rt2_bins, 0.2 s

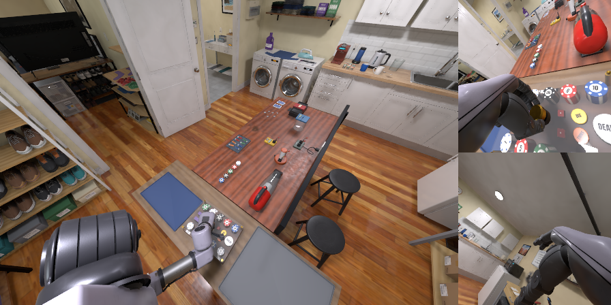R 317 -250 429, 88 0 -47, 47 0 88, 96, tips 15 -12 123, 26 105 124, 5 106 125, -16 106 122, -40 102 103. L 253 341 117, 0 0 -100, -52 -85 0, 26, tips 15 -26 124, 22 -67 125, 5 -65 125, -11 -40 61, -27 -37 55. Base. Head 59 48. Camera 200 68 998, 34 57 -75, 86 -51 0

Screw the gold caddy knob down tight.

0 128 128 128 128 128 128 0 128 128 128 128 128 128 128 128 128 128 128 128 128 128 128 129 128 128 128 129 53 226 128 128 128 128 128 128 128 128 128 128 127 127 128 127 127 128 128 128 128 128
